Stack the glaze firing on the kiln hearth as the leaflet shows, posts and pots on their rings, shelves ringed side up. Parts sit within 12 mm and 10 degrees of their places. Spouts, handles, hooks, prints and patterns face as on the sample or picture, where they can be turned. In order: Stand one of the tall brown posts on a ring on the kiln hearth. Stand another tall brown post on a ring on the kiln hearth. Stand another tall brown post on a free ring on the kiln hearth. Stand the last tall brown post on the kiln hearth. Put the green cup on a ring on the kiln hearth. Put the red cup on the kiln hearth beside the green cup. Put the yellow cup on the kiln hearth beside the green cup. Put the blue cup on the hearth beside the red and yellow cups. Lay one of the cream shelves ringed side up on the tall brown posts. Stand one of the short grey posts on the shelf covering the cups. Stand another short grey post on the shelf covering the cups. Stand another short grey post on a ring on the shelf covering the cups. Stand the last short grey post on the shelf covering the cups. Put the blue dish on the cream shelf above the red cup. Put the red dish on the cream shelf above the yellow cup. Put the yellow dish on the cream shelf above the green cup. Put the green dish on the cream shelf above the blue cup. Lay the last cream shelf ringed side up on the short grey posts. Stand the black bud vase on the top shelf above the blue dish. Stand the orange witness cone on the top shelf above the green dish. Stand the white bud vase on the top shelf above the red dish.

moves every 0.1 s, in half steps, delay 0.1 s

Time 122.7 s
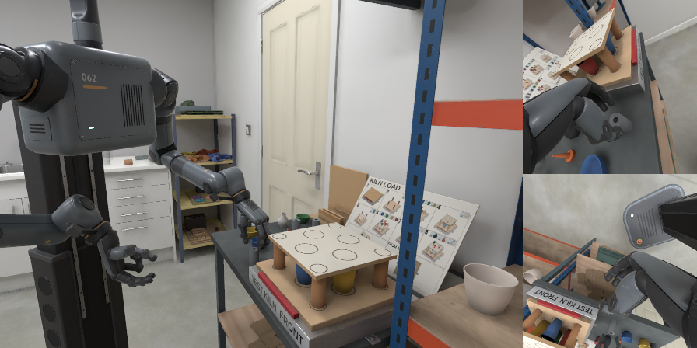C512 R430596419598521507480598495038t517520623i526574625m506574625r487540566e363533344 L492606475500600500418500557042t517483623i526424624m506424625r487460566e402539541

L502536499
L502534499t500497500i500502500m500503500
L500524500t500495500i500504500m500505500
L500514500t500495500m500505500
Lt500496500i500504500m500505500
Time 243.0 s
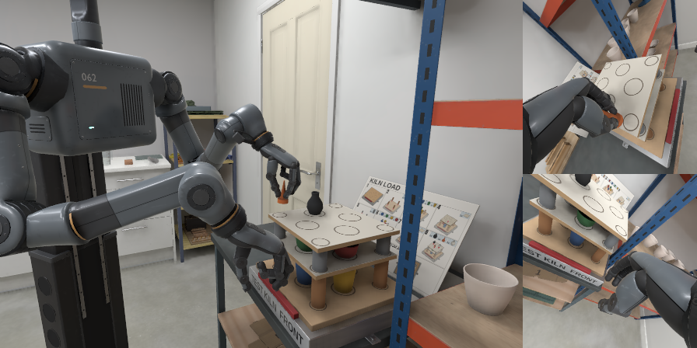C512 R501580379500600500596500526038t517520624i526574624m506574625r487541567e390550374 L516554440500600500403500525005t517466623i524444625m506445625r487458556e449549508

L548500428498500501500
L540512445
L529522464
L517532481
L506528495
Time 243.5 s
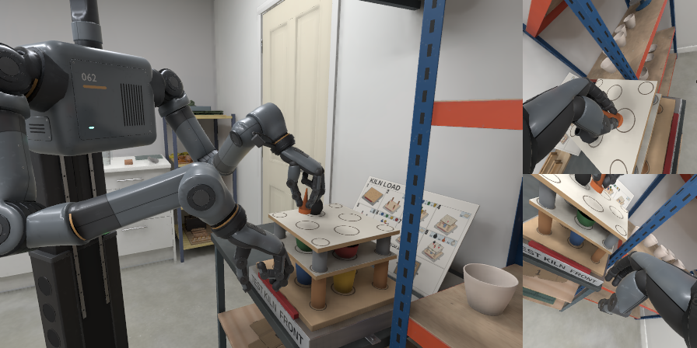C512 R501580379500600500596500526038t517520624i526574624m506574625r487541567e390550374 L527556424500600500403499525005t517466623i524444625m506445625r487458556e457546498

L500514500
hold
hold
hold
L503508501
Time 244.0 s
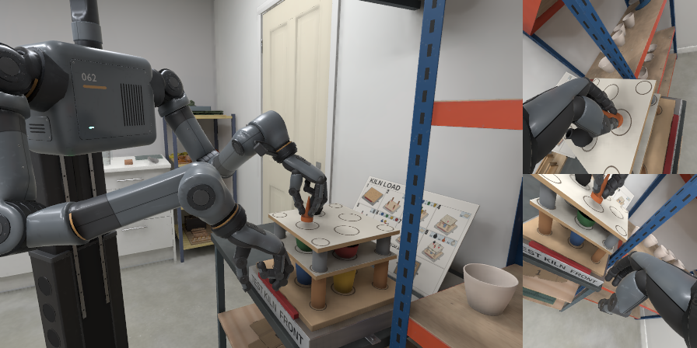C512 R501580379500600500596500526038t517520624i526574624m506574625r487541567e390550374 L527559423500600500403500525005t517466623i524444625m506445625r487458556e456546498

L503514501
L501512502
L501510502t501492498i500505498m500504498r500499500
Lt500497499i500502499m500502499r500499500
L500504500t500501500i500499500m500499500r500501500
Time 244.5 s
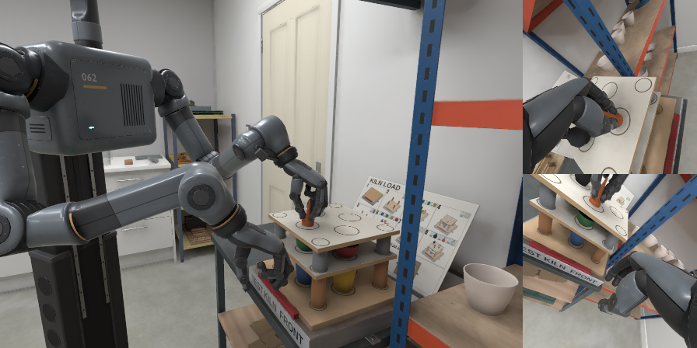C512 R501580379500600500596500526038t517520624i526574624m506574625r487541567e390550374 L528562424500600500403500525005t517466623i524444625m506445625r486457556e455547499

Lt500501500i500498500m500498500r500501500
Lt500501500i500498500m500497500
Lt500502500i500497500m500497500
L500500500t500506500i501492500m500492500r500500502
Lt500510500i501487500m500485500r500501505
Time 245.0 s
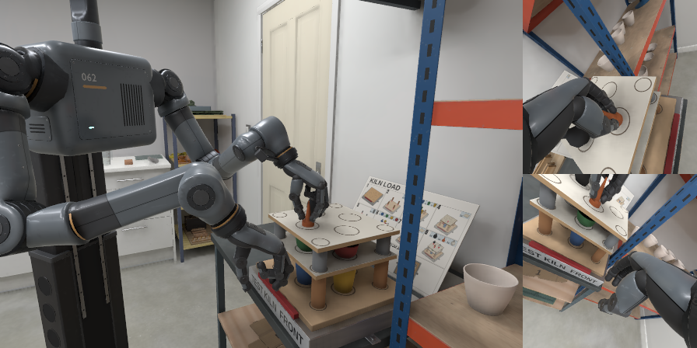C512 R501580379500600500596500526038t517520624i526574624m506574625r487541567e390550374 L528562424500600500403500525013t516470624i525440625m506440625r487458557e455547499

Lt500508500i501490500m500489500r500502506
Lt500503500m500494500r500502506
Lr500500505
L500496500m500501500r500500504
L500474500
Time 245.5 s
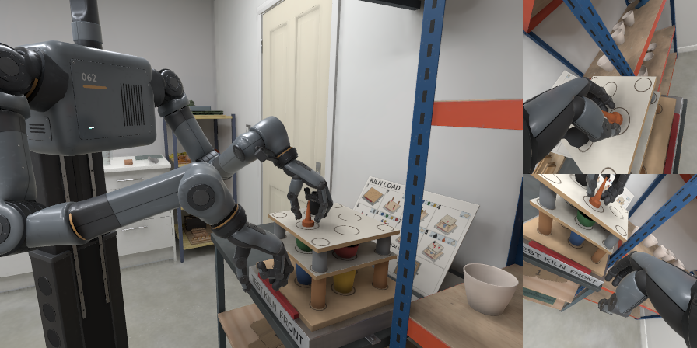C512 R501580379500600500596500526038t517520624i526574624m506574625r487541567e390550374 L528562424500600500403500525030t517476624i526430625m506429625r487460565e455547499

L500450504t500503500i500498500m500498500
L500436513500498500500t500508500i501492500m500492500
L500436527500494500500t500513500i501488500m500487500e521488501
L499446545500492500500m500490500
L498464561501492502500
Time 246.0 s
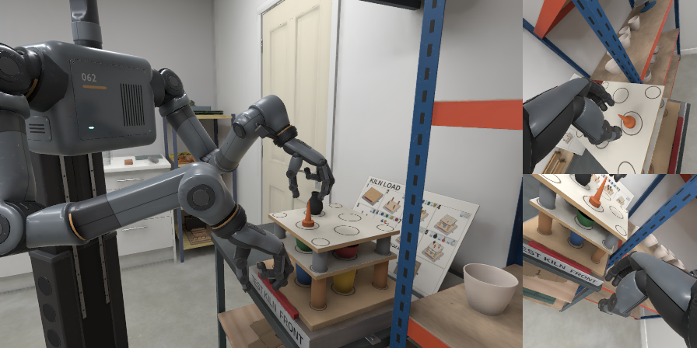C512 R501580379500600500596500526038t517520624i526574624m506574625r487541567e390550374 L528547429500600499402500522051t517487624i527419625m506419625r487460566e459545499

L497484581501492502500
L497498597502492499500
L496508604502490499500
L495516605500490500500
L494522603500490500500
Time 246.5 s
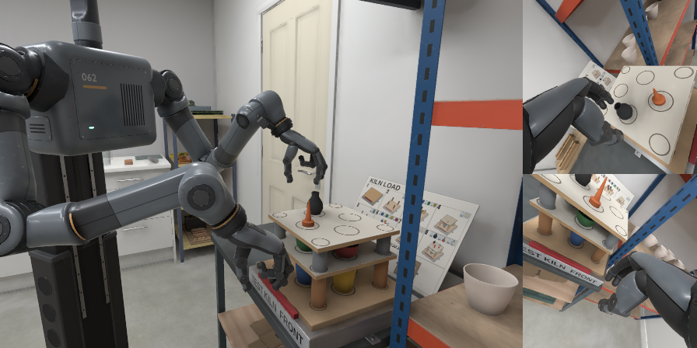C512 R501580380500600500596500526038t517520624i526574624m506574625r487541567e390550374 L527547456500600500401500513055t516489624i527418625m506417625r487460566e450547513

L494524603500490500500
L494526603503490501500
L493528601503490501500
L496526602500490500500e443494547
L494528603500490500500
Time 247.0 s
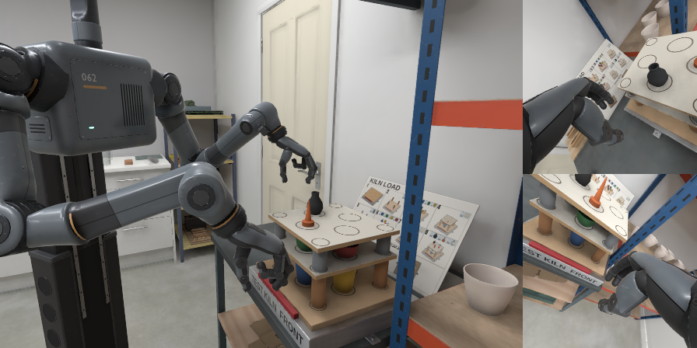C512 R501580379500600500596500526038t517520624i526574624m506574625r487541567e390550374 L526554484500600500400500504055t516489624i527418625m506417625r487460566e434548527

L493528601502490499500
L493530601502490499500
L493530601500490500500
L493530601500490500500
L493534601500488500500
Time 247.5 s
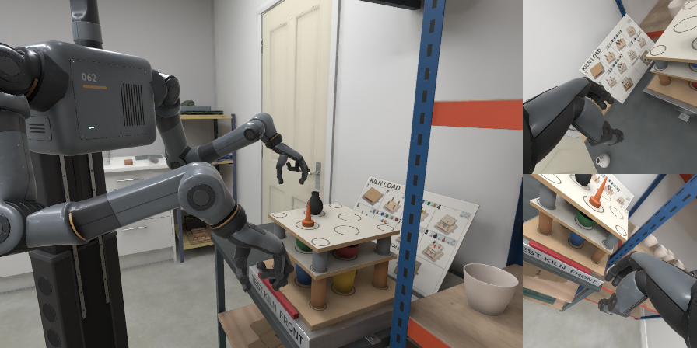C512 R501580379500600500596500526038t517520624i526574624m506574625r487541567e390550374 L524562512500600500400500495055t516489624i527418625m506417625r487460566e419545535

L492536599502488499500
L493540596502490499500
L494544594500490500500
L493552592500490500500
L492560586502490499500
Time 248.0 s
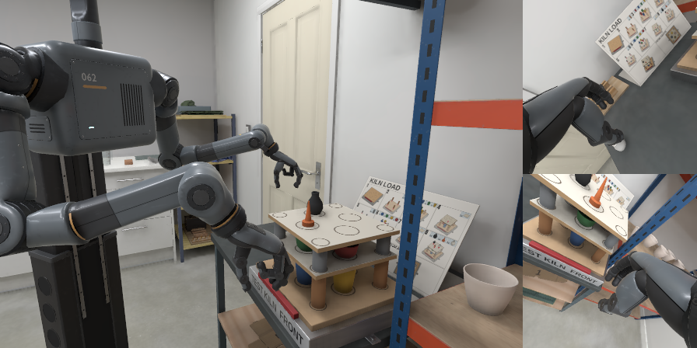C512 R501580379500600500596500526038t517520624i526574624m506574625r487541567e390550374 L523574539500600499401500485055t516489624i527418625m506417625r487460566e411543538

L494570576502490499500
L494580563500490500500
L496582546500490500500
L497576530502492499500
L499564516502494499500
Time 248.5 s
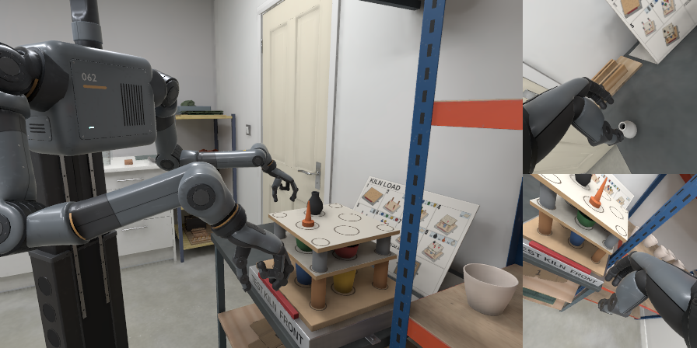C512 R501580380500600500596500526038t517520624i526574624m506574625r487541567e390550374 L522595555500600500403499476055t516489624i527418625m506417625r487460566e410544535

L499550507502494499500
L499528503
L500508500
hold
hold
L499516498
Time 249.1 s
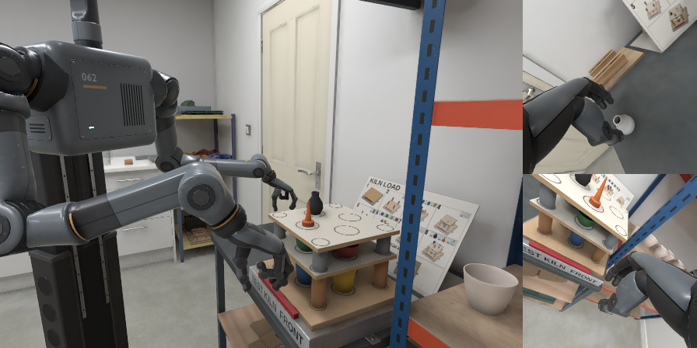C512 R501580379500600500596500526038t517520624i526574624m506574625r487541567e390550374 L521602556500600500404500474055t516489624i527418625m506417625r487460566e411546533

L498532496
L498538496
L500538500
L500538500
L500536500t500495500i500503500m500503500
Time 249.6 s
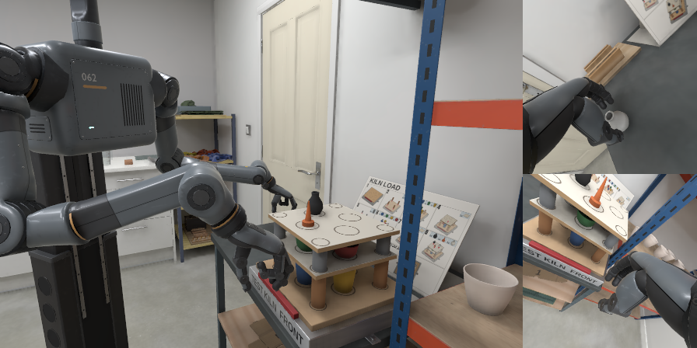C512 R501580379500600500596500526038t517520624i526574624m506574625r487541567e390550374 L521611556500600500403500474055t516489624i527418625m506417625r487460566e413547530

L500528500t500493500i500505500m500505500
L500518500m500505500
Lt500495500i500505500m500505500
L497502499t500496500i500505500m500505500
Li500505500m500505500
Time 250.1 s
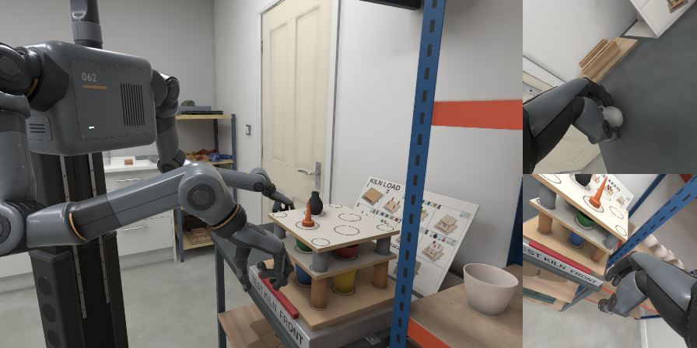C512 R501580379500600500596500526038t517520624i526574624m506574625r487541567e390550374 L521617555500600500403500474042t516482624i526424625m506423625r487460566e414548529

Lt500497500i500505500m500505500
Lt500501500i500505500m500501500
Li499505500m500499500
Lt501496499i500501499m500502499
Lt501490499i500501500m500505499r500499498
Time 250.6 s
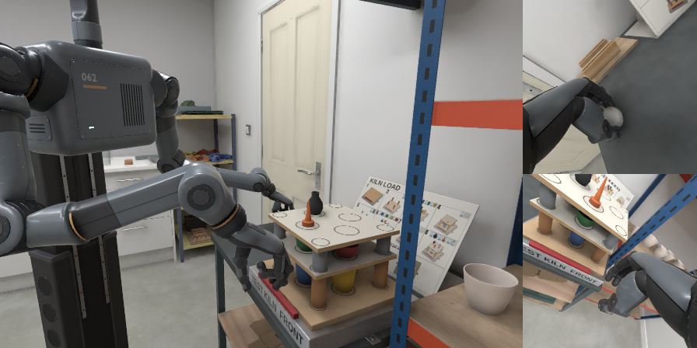C512 R501580379500600500596500526038t517520624i526574624m506574625r487541567e390550374 L521617555500600500403500474038t516483624i526430625m506426625r487460566e413548529

Lt501491499m500504499r500500497
Lt500494499
Lt500494499i500503499r500500497
Lt500493499i500504499m500504499r500500497
L500496500
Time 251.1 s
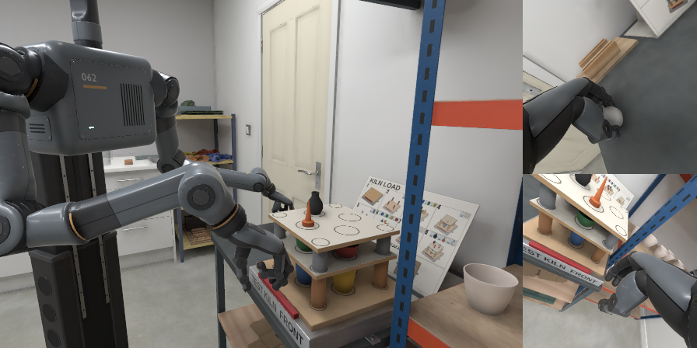C512 R501580379500600500596500526038t517520624i526574624m506574625r487541567e390550374 L521617555500600500403500474036t517480623i526428625m506427625r487460562e413548529

L503480496r500500497
L506462488t501492499m500505499
L512448470r500499497
L516438450t501491499i500504499
L523432436t501490498
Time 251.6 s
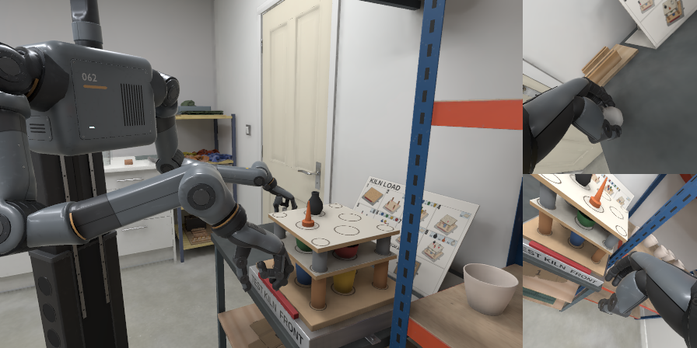C512 R501580380500600500596500526038t517520624i526574624m506574625r487541567e390550374 L523606549500600500404500474036t517480623i526429625m506427625r487459558e412548528

R499500498 L525430428i500505499m500506498r500499499
L528430424t500490498
L529430422498500501500r500499499
L527432423r500499499e532506489
L529436422
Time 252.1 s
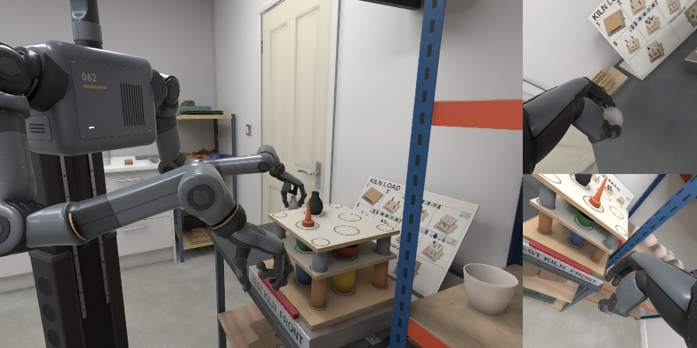C512 R500580379500600500596500526038t517520624i526574624m506574625r487541567e390550374 L531587528500600500404500473035t516480623i526429624m506428625r486458557e418551524

L530438419
L529440417
L529442417
L530444415
L531448412
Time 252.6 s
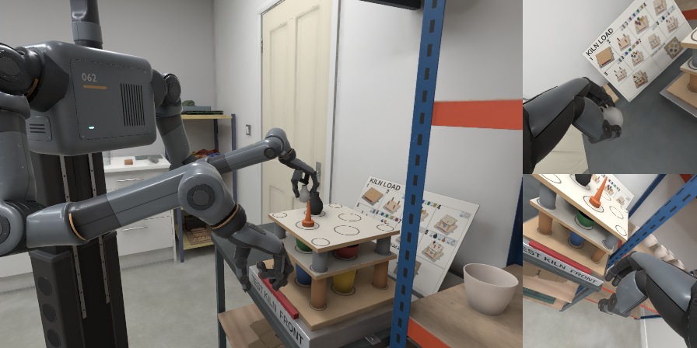C512 R500580379500600500596500526038t517520624i526574624m506574625r487541567e390550374 L539570505500600500404500473035t516480623i526429624m506428625r486457556e432552516

L533452411
L534458408
L532464405
L533470402
L533474402
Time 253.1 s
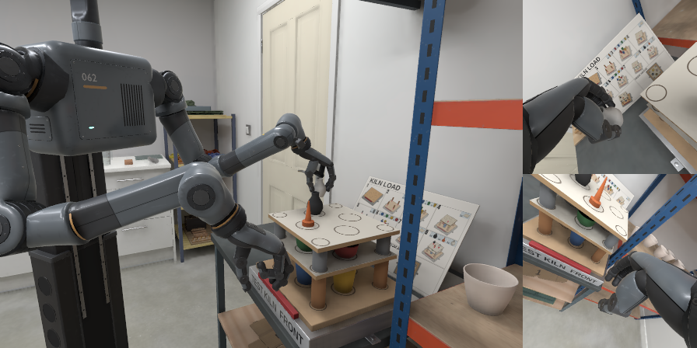C512 R501580379500600500596500526038t517520624i526574624m506574625r487541567e390550374 L548560479500600500404500473035t516480623i526429624m506428625r486457556e449550503

L531478403
L529484399
L527490398e545474454
L523494396498502501500e547468469
L518496398e544468468
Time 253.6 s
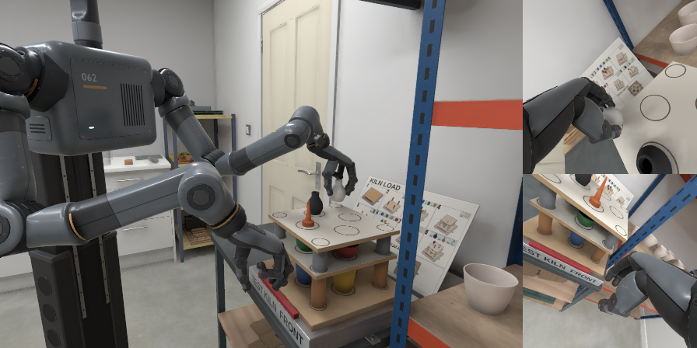C512 R500580379500600500596500526038t517520624i526574624m506574625r487541567e390550374 L555556451500600500404500474035t516480623i526429624m506428625r486457556e462542490

L511498397e540468468
L497502397e529470464
L486502402e524472466
L478504413e518478473
L474506428e516484481
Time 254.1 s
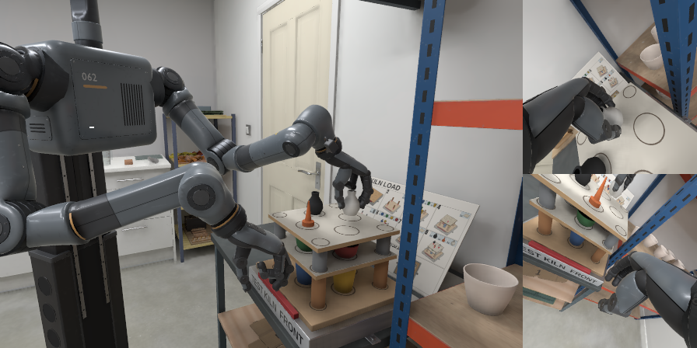C512 R500580379500600500596500526038t517520624i526574624m506574625r487541567e390550374 L554556424500600500403500474035t516480623i526429624m506428625r486457556e470534481

L476512449e507492486
L480514467e502496495
L488510484e502496499
Le501498502
hold
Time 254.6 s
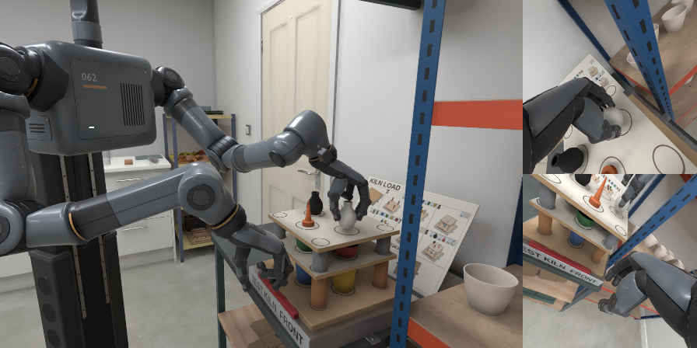C512 R501580379500600500596500526038t517520624i526574624m506574625r487541567e390550374 L550559416500600500403500474035t516480623i526429624m506428625r486457556e471533479

hold
hold
L500506500
L503512501
L503514501
L501512502t501492499i500503499m500505499
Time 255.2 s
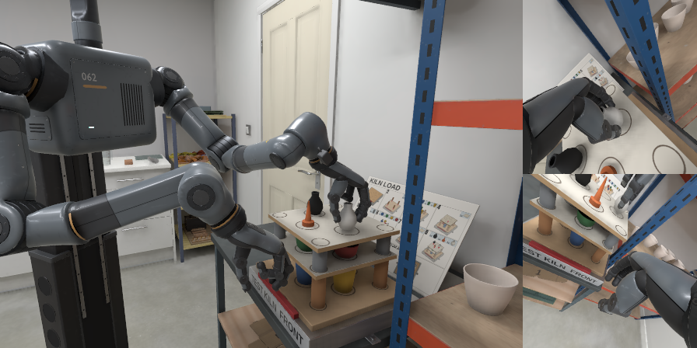C512 R500580379500600500596500526038t517520624i526574624m506574625r487541567e390550374 L550561416500600500403500474035t516480623i526429624m506428625r486457556e471533479

Lt500497500i500501500m500502500
L498506501t500501500i500499500m500499500
Lt500501500i500498500m500498500
Lt500502500i500498500m500498500
Lt500502500i500497500m500497500
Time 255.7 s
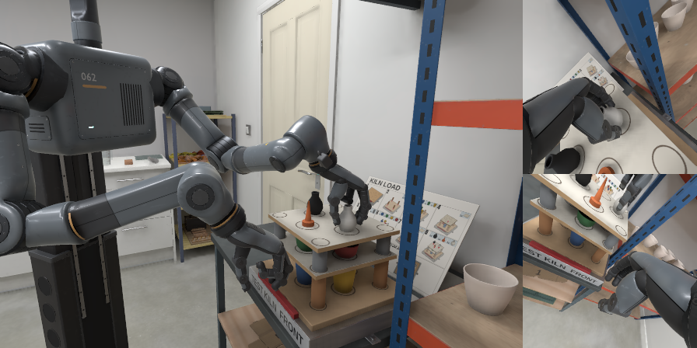C512 R500580379500600500596500526038t517520624i526574624m506574625r487541567e390550374 L550562416500600500403500474038t516482623i526428624m506426625r486457556e471534479

Lt500506500i501493500m500494500r500501502
Lr500501505
Lt500503500r500503506
L500498500i500498500r500502506
L501480497r500501505
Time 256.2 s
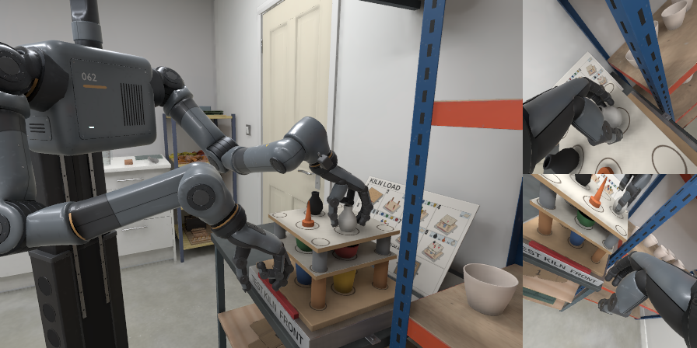C512 R500580379500600500596500526038t517520624i526574624m506574625r487541567e390550374 L550562416500600500403500474050t516487623i526421624m506420625r487460562e471534479

L501458497r500500504
L500442500
L498436505500502500500
L494444520
L488458539500502500500
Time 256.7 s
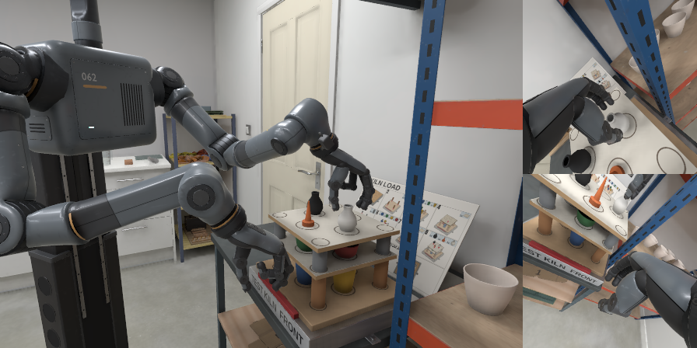C512 R500580379500600500596500526038t517520624i526574624m506574625r487541567e390550374 L550549417500600500403500475050t516487623i527420624m506420625r487460566e473531479

L483470561
L480478583500502500500
L474488594503504501500e480528574
L471496601503504501500e475528578
L471500602500504500500e466528578
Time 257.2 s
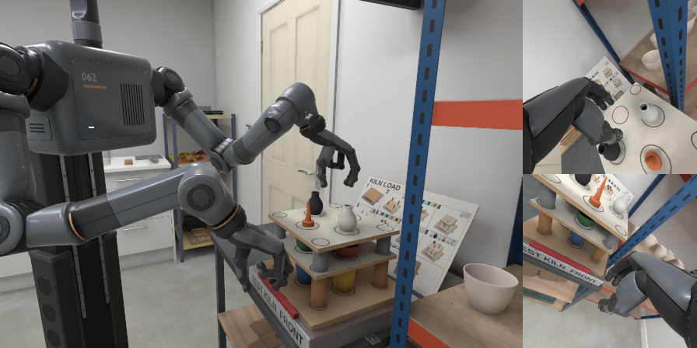C512 R500580379500600500596500526038t517520624i526574624m506574625r487541567e390550374 L544543437500600500403500477050t516487623i527420624m506420625r487460566e468538496

L471504602500504500500
L472508600501504502500
L472512600501504502500
L472516600
L472520600502502499500
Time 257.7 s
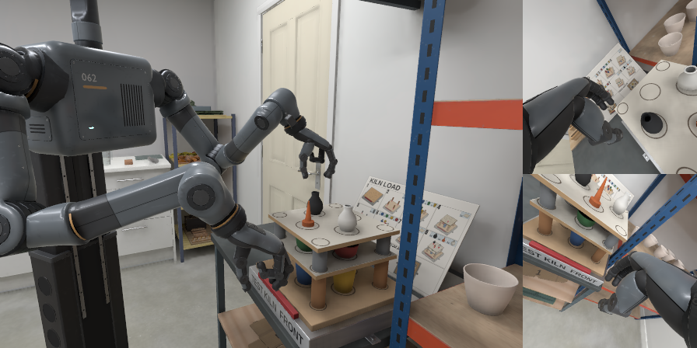C512 R500580379500600500596500526038t517520624i526574624m506574625r487541567e390550374 L537545466500600499402500481050t516487623i527420624m506420625r487460566e455544516

L472520600502504499500
L471518598
L474514594e437496554
L476510589501500502500
L479506577
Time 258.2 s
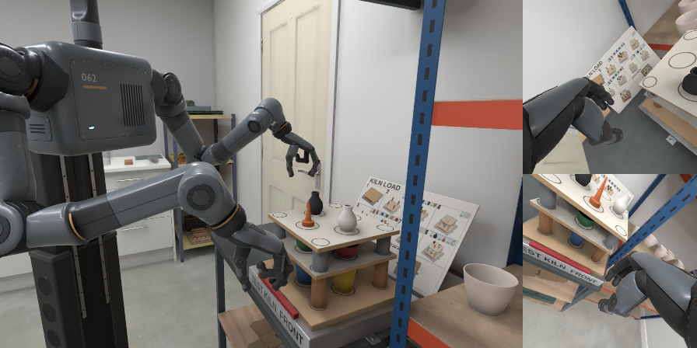C512 R500580379500600500596500526038t517520624i526574624m506574625r487541567e390550374 L530550493500600500401500483050t516487623i527420624m506420625r487460566e437544532

L482502564
L489500541
hold
L500500500
hold
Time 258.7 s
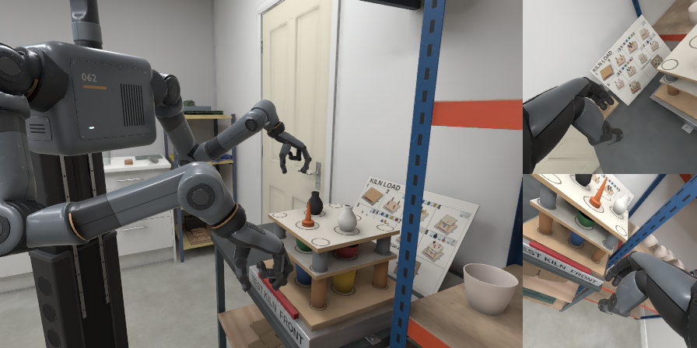C512 R500580379500600500596500526038t517520624i526574624m506574625r487541567e390550374 L527550505500600500401500483050t516487623i527420624m506420625r487460566e431544535

hold
hold
hold
hold
hold
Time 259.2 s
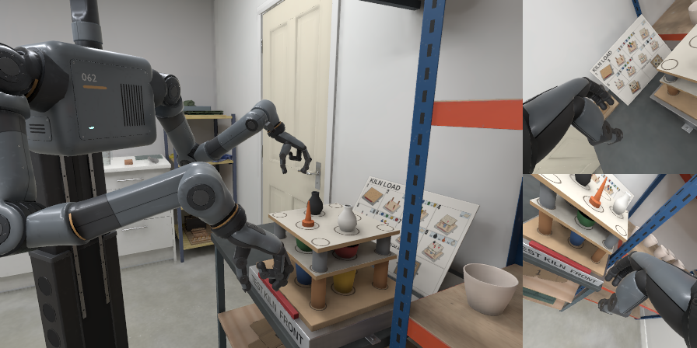C512 R500580379500600500596500526038t517520624i526574624m506574625r487541567e390550374 L527550504500600500401500483050t516487623i527420624m506420625r487460566e431544535

hold
hold
hold
hold
hold
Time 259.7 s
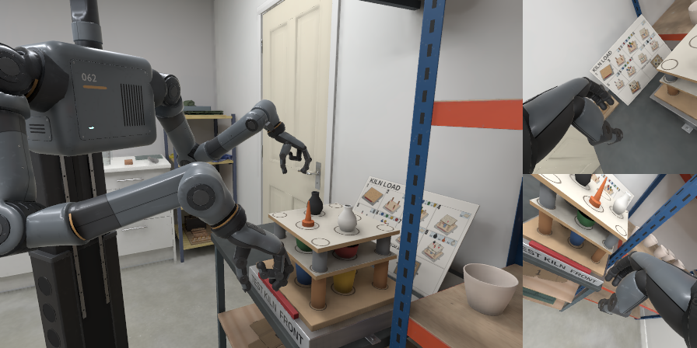C512 R500580379500600500596500526038t517520624i526574624m506574625r487541567e390550374 L527550504500600500401500483050t516487623i527420624m506420625r487460566e431544535

hold
hold
hold
hold
hold
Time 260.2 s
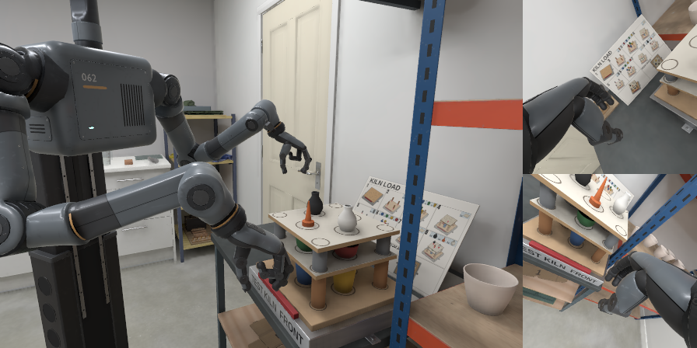C512 R500580379500600500596500526038t517520624i526574624m506574625r487541567e390550374 L527550504500600500401500483050t516487623i527420624m506420625r487460566e431544535

done
